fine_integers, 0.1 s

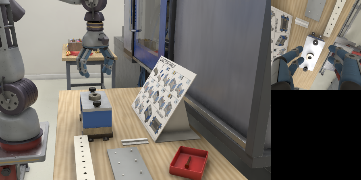R 608 -108 1115, 0 0 -100, -93 -37 0, 70, tips 18 -43 147, 18 43 146, -18 43 147, -18 -44 147. Base. Camera 504 -1166 1353, 23 93 -28, 97 -23 2
60756,-10776,111529,-25957,17676,-72,6982,1801,-4281,14691,1842,4301,14628,-1842,4313,14653,-1842,-4357,14663,0,0,0

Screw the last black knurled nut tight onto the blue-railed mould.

60740,-10767,111922,-25965,17676,-20,6966,1850,-4290,14704,1842,4266,14627,-1842,4289,14655,-1842,-4341,14662,0,-17,0
